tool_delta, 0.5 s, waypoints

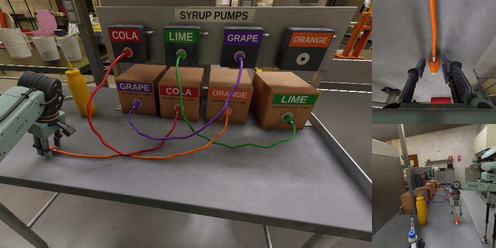R -465 402 432, -37 93 8, -22 0 -98, 40. Camera 428, 0 57 82, 100 0 0

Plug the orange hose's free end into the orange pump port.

R500500500500500500460
